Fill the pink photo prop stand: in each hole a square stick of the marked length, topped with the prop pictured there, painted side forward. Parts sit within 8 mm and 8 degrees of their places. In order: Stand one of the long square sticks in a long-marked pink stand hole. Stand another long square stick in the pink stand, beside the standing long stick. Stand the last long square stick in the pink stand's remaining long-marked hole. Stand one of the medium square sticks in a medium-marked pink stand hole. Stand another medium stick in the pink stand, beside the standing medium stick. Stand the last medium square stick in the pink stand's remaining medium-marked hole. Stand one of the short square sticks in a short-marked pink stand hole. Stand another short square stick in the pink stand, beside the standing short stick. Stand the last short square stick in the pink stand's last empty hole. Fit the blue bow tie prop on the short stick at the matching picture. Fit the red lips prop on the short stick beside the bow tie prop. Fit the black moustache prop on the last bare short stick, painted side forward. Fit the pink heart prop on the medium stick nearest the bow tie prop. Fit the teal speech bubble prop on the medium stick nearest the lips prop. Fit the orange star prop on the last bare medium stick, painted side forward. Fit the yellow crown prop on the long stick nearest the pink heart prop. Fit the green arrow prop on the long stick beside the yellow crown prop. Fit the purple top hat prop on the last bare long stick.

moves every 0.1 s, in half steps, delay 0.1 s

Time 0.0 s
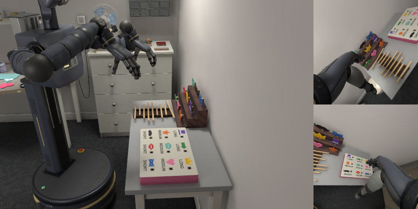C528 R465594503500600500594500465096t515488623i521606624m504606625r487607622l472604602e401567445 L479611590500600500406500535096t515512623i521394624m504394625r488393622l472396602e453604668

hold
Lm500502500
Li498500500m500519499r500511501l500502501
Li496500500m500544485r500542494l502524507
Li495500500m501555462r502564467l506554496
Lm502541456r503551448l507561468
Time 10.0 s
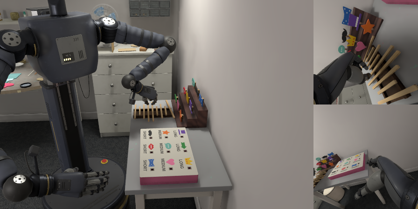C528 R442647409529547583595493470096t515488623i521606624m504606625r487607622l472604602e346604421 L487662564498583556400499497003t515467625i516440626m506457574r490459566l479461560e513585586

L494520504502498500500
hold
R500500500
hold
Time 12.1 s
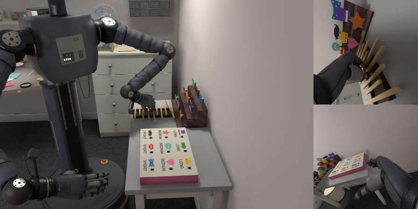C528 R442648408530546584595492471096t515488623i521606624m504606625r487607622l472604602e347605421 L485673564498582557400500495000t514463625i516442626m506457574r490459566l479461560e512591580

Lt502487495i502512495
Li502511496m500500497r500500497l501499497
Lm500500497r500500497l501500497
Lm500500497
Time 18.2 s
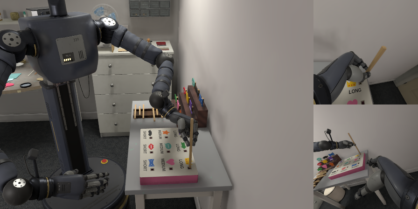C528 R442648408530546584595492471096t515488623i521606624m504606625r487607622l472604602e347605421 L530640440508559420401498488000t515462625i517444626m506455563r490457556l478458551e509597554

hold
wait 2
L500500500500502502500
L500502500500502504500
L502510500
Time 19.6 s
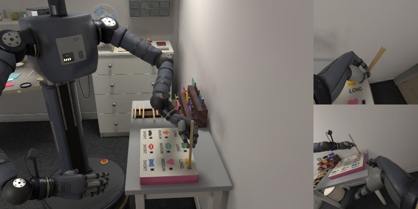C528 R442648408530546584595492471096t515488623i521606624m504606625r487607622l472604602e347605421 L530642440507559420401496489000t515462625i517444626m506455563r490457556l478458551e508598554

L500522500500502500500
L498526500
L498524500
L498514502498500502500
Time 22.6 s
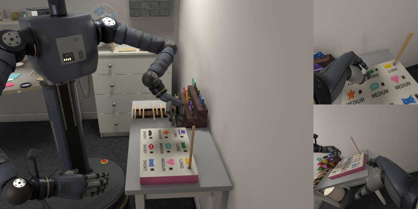C528 R442648408529546584595492471096t515488623i521606624m504606625r487607622l472604602e347605421 L518643483503589454400498490003t515467625i516440626m506456574r490460566l479461560e514588578

L470522593538502503500e500486528
L468528593540502503500
L470532595540502503500
L470532595538502503500
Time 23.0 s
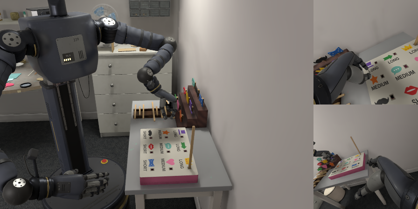C528 R442648408530546584595492471096t515488623i521606624m504606625r487607622l472604602e347605421 L510649507501599485400499492003t515467625i516440626m506456574r490460566l479461560e513585586

L468530595538502503500
L468530593538502503500e495500514
L470528593540502503500e497500512
L470524593540502503500e495504512
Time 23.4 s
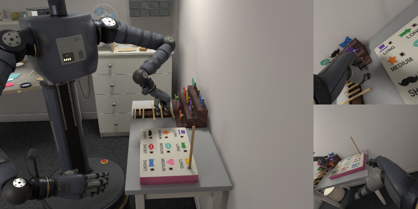C528 R442648408530546584595492471096t515488623i521606624m504606625r487607622l472604602e347605421 L503655529499599514400500493003t515467625i516440626m506456574r490460566l479461560e512585590

L468522593538502503500e493508515
L470522593538502503500e493508515
L470520593538502503500e493508513
L469520589536502501500e493512511
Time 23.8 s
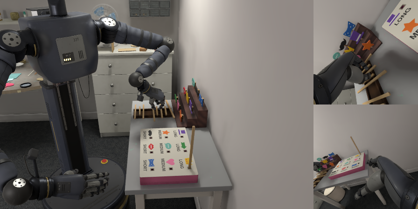C528 R442648408530546584595492471096t515488623i521606624m504606625r487607622l472604602e347605421 L497659548497592538400500494003t515467625i516440626m506456574r490460566l479461560e511586593

L476522574530502501500e496508502
L483526556522500502500e499506492
L490528529512500501500e501508486
L495526510506500499500
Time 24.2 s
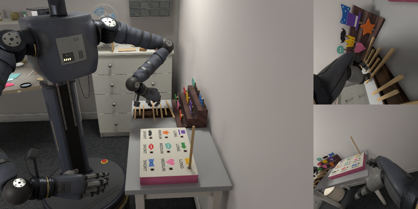C528 R442648408530546584595492471096t515488623i521606624m504606625r487607622l472604602e347605421 L492665564497583556400500495003t515467625i516440626m506456574r490460566l479461560e510588593

L498514502
L500504500
hold
L500500500
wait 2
L500506500
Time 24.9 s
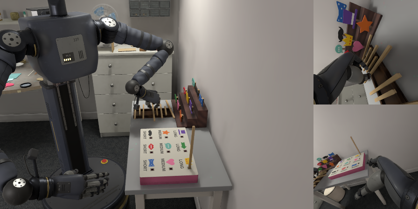C528 R442648408530546584595492471096t515488623i521606624m504606625r487607622l472604602e347605421 L492667564497582557400500495003t515467625i516440626m506456574r490460566l479461560e510589592

L500514502500498500500
L500520502500496500500
L500522500
L500520500
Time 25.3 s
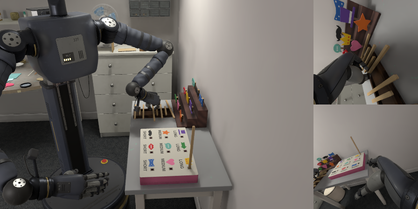C528 R442648408530546584595492471096t515488623i521606624m504606625r487607622l472604602e347605421 L492670565496582557400500493003t515467625i516440626m506456574r490460566l479461560e510591592

L500516500
hold
hold
Lt500495500i500505500
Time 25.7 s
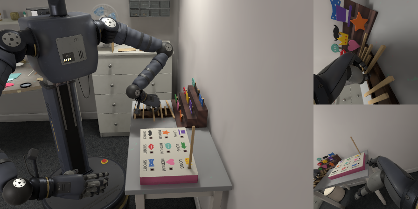C528 R442648408530546584595492471096t515488623i521606624m504606625r487607622l472604602e347605421 L492673565496582557400500493003t515467625i516440626m506456574r490460566l479461560e509592591

Lt500494500
Lt500494500i501506500
Lt501497499i501504499
Lt501493497i501508497m500500498r500500499l500500499
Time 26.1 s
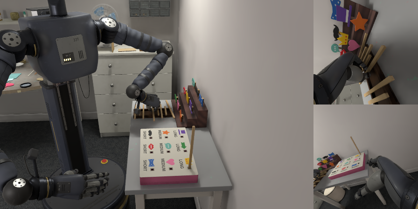C528 R442648408530546584595492471096t515488623i521606624m504606625r487607622l472604602e347605421 L492673565496582557400500493000t515464625i516443627m506456574r490460566l479461560e509592591

Lt501488495i502512495m500500497r500500497l500500497
Lt501487495i502512495m500500497l501500497
Lm500500497r500500497
Lm500500497r500500497l501499497
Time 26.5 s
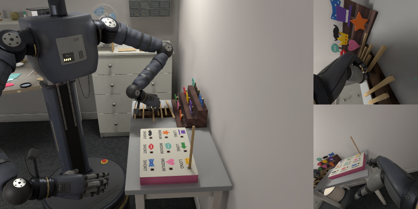C528 R442648408530546584595492471096t515488623i521606624m504606625r487607622l472604602e347605421 L492673565496582557400500493000t515463624i516444625m506456571r490460563l479461557e509592591

Lm500500497
Lm500500497r500500497
Lm500500497r500500497l500500498
L500490500
L502476498498500500500t502488496m500500497r500499497l500500498
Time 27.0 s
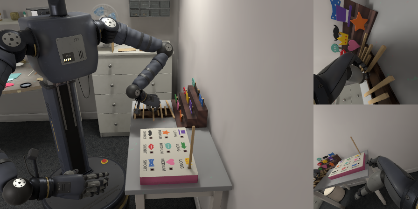C528 R442648408530546584595492471096t515488623i521606624m504606625r487607622l472604602e347605421 L492673565496582557400500493000t515463624i516444625m507456567r490460559l479460553e509592591

L505458486492500501500
L512444471486500499500
L520444452476498498500m500499498r499499499l500499499e509464509
L527448436468498497500
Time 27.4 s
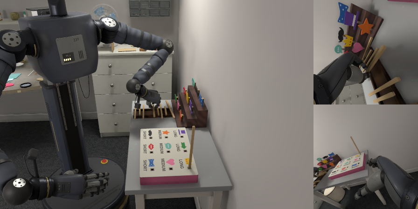C528 R442648408530546584595492471096t515488623i521606624m504606625r487607622l472604602e347605421 L493665561496585552400500494000t515463624i516444625m507456565r490459557l479460552e510588594

L528450425466500497500
L530452425464500497500r500498499l500499499
L530456423462500497500
L530456423462500497500
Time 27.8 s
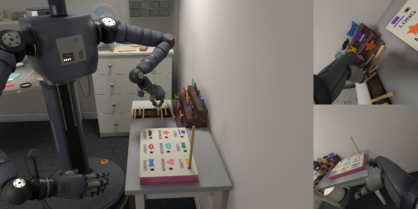C528 R442648408530546584595492471096t515488623i521606624m504606625r487607622l472604602e347605421 L499654545498596529400500493000t515463624i516444625m507455563r490458556l478459551e512581596

L531458421464500497500e506480498
L531462421464498497500e505484494
L531464419462498497500e505486494
L531466419462500497500
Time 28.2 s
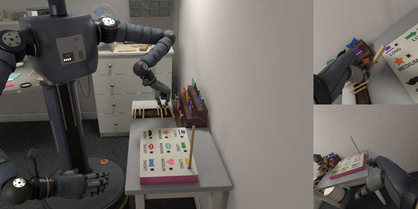C528 R442648408530546584595492471096t515488623i521606624m504606625r487607622l472604602e347605421 L507644524500600498400500492000t515463624i516444625m507455563r490457556l478458550e513577595

L533466419461500495500
L531470419462500497500
L531474421462500497500
L530480425464500497500
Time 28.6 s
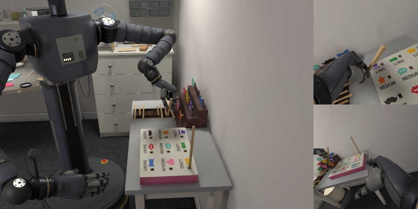C528 R442648408530546584595492471096t515488623i521606624m504606625r487607622l472604602e347605421 L514638507502596473400500492000t515463624i516444625m507455563r490457556l478458550e514577593

L528486427464500497500
L528492427462498497500e502514480
L526498430462498497500e502516478
L526502432461500495500
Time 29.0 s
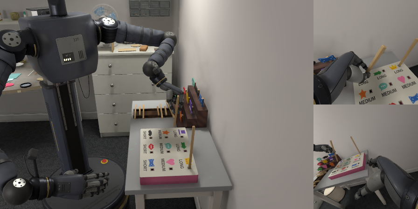C528 R442648408530546584595492471096t515488623i521606624m504606625r487607622l472604602e347605421 L520634489504585447400499492000t515463624i516444625m507455563r490457556l478458550e514579589

L527504434462500497500
L525508438464498497500
L522512446470498497500
L515518459478500498500
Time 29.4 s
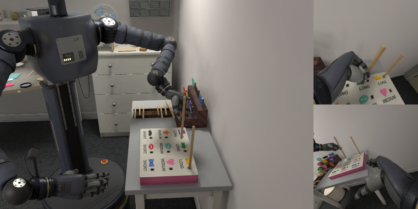C528 R442648408530546584595492471096t515488623i521606624m504606625r487607622l472604602e347605421 L526634474506567426400499491000t515463624i516444625m507455563r490457556l478458550e514586584

L508522477486500499500
L503524492e488530497
L500516500
L500506502
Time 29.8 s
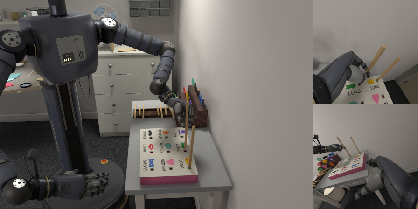C528 R442648408530546584595492471096t515488623i521606624m504606625r487607622l472604602e347605421 L528638467506558419400499491000t515463624i516444625m507455563r490457556l478458550e511593581

hold
hold
hold
L500506498500498500500
L500512498500496500500e494516495
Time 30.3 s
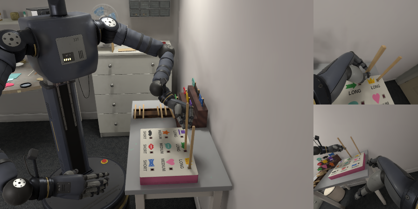C528 R442648408530546584595492471096t515488623i521606624m504606625r487607622l472604602e347605421 L528638467507558419400499491000t515463624i516444625m507455563r490457556l478458550e511593581

L500518498500496500500e490524497
L500520500e490522499
L500514500
hold
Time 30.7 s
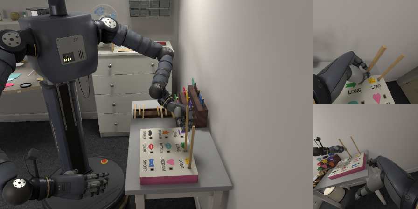C528 R442648408530546584595492471096t515488623i521606624m504606625r487607622l472604602e347605421 L529643467509558419401499489000t515463624i516444625m507455563r490457556l478458550e509598580

L500500500
Lt503488497
hold
hold
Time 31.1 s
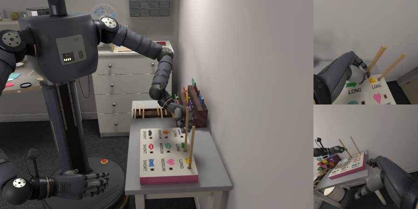C528 R442648408530546584595492471096t515488623i521606624m504606625r487607622l472604602e347605421 L529643467509558419401499489000t515463624i516444625m507455563r490457556l478458550e509598580

L500510500
L500520500e490518503
L498526500498500502500e486524503
L498526502e486522503
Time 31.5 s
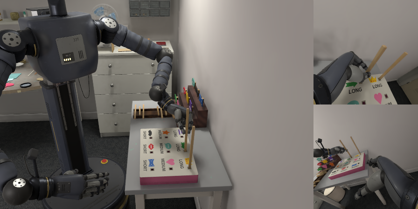C528 R442648408530546584595492471096t515488623i521606624m504606625r487607622l472604602e347605421 L529645467509558419401499489000t516463625i516444625m507455563r490457556l478458550e508599580

L500514502e492512501
Le498504500
hold
hold
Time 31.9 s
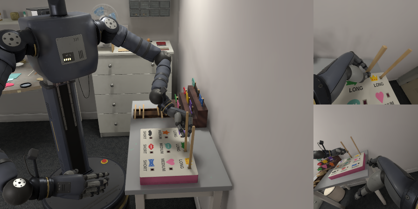C528 R442648408530546584595492471096t515488623i521606624m504606625r487607622l472604602e347605421 L528648467508557418401498489000t516463625i516444626m507455563r490457556l478458550e507602581

L500500500t501491497i501509497
Lt500497499i500503499
Lt500501500i500499500
Lt500502500i500498500
Lt501503500i500497500
Lt500504500i499496500
Li499496500m500502503r500502504l500501503
Lm500501504r500501503
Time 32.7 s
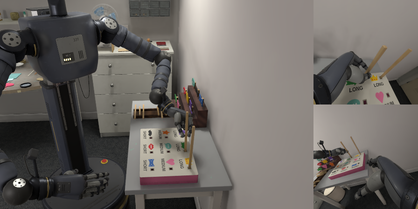C528 R442648408530546584595492471096t515488623i521606624m504606625r487607622l472604602e347605421 L528648467508557418401498489004t516467625i516441626m507455563r490457556l478458550e507602581

Li500499500m500501508r500502507l501502506
Lt500500499r500500504l501501503
Lm500500503r500501503
L499494508m499500502r500500502l500500502
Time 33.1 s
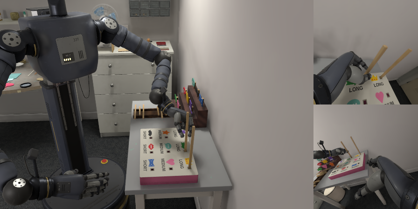C528 R442648408530546584595492471096t515488623i521606624m504606625r487607622l472604602e347605421 L528648467508557418401498489006t515468625i515438626m507457570r490459562l479461556e507602581

L498486520m499500502r500500502
L497476536504500500500r500500502
L494470551508500501500t499498500i500502500m500500502r500501502l501500502
L493472559516498501500t500497500i501505499
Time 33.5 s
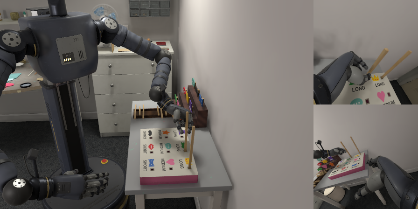C528 R442648408530546584595492471096t515488623i521606624m504606625r487607622l472604602e347605421 L528645473508559420401498489006t516468624i516438626m506457573r490459564l478461558e508598587

L491478561524496500500t500498500i500502500
L491482565532496501500t500497499i500504499
L492482571534496501500t500500501i500499500e510452529
L492482573536496501500i500499500e508456527
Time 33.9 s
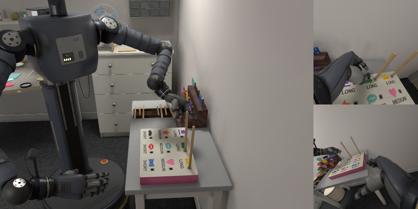C528 R442648408530546584595492471096t515488623i521606624m504606625r487607622l472604602e347605421 L526641486510571430401500486001t515466624i516442625m506457574r490460566l479461559e509592593

L492486573536496501500t500501501
L490490573536496501500
L492494573536496501500
L492500571536494501500
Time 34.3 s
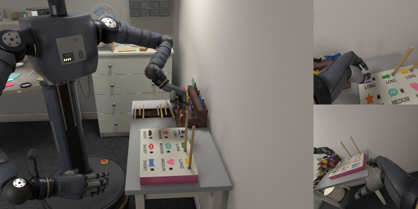C528 R442648408530546584595492471096t515488623i521606624m504606625r487607622l472604602e347605421 L524638503511587452401504484002t515466625i516441625m506457574r490460566l479461559e510584599

L492506571536494501500
L492510573536496501500
L492514573536496501500
L490516573536496501500
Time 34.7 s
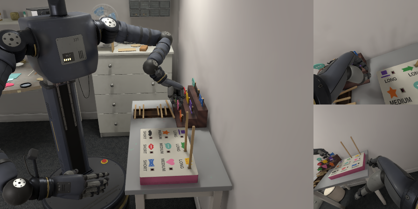C528 R442648408530546584595492471096t515488623i521606624m504606625r487607622l472604602e347605421 L523640522512597481402508481002t515466625i516441625m506457574r490460566l479461559e509580604

L492518571536496501500
L492522571536494501500
L492526573536494499500e498498502
L492530573536496499500
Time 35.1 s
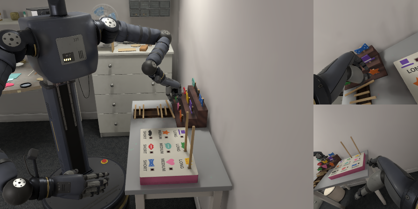C528 R442648408530546584595492471096t515488623i521606624m504606625r487607622l472604602e347605421 L520644539512599509403513481002t515466625i516441625m506457574r490460566l479461559e508580606

L492532571536496501500
L492540571536494501500
L492544571536494501500
L492546571536496501500
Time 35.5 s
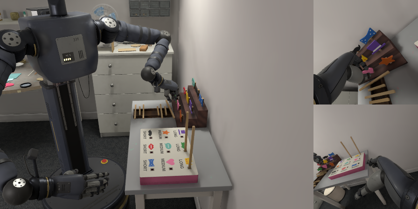C528 R442648408530546584595492471096t515488623i521606624m504606625r487607622l472604602e347605421 L519652556511593535403518481002t515466625i516441625m506457574r490460566l479461559e507582607

L492548569534496501500
L493550559528496500500
L494548545522496500500
L496540524
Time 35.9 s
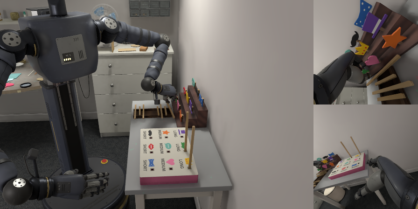C528 R442648408530546584595492471096t515488623i521606624m504606625r487607622l472604602e347605421 L517662571509582557404522483002t515466625i516441625m506457574r490460566l479461559e506587606

L499528508504500500500
L500514502
hold
hold
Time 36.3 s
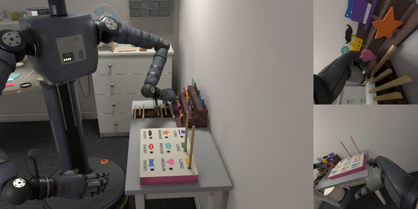C528 R442648408530546584595492471096t515488623i521606624m504606625r487607622l472604602e347605421 L517668573509580560404523484002t515466625i516441625m506457574r490460566l479461559e505589605

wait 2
L500506498
L500514498e505502490
L500520500e503506490
L500520500
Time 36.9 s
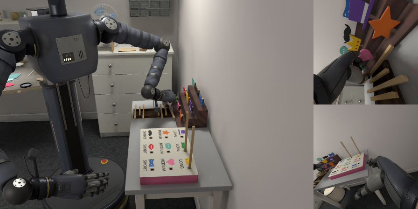C528 R442648408530546584595492471096t515488623i521606624m504606625r487607622l472604602e347605421 L517670573509580559404523484002t515466625i516441625m506457574r490460566l479461559e506590604

L498520500
L500516500
hold
L500506504
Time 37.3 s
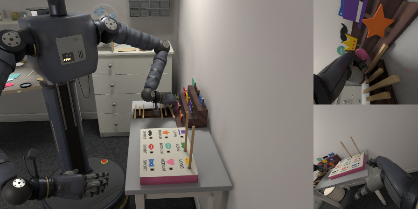C528 R442648408530546584595492471096t515488623i521606624m504606625r487607622l472604602e347605421 L517673572509580559404523484001t513465624i516441625m506457574r490460566l479461559e505592602

Lt502496500i500503500
Lt502495500i500504500
Lt502495500i500504500
Lt502497499i500502499
Lt502493497i501507497m500500498r500500499l500500499
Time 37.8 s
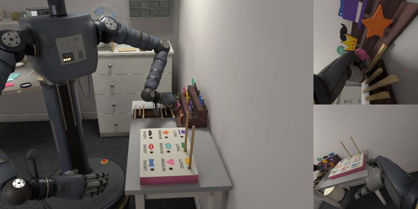C528 R442648408530546584595492471096t515488623i521606624m504606625r487607622l472604602e347605421 L517673572509580559404523484000t513463625i516442626m506457574r490460566l479461559e505592602

Lt503489496i502511496m500500497r500500497l500500497
Lm500500497
Lm500500497r500500497
Lm500500497r500500497l501499498
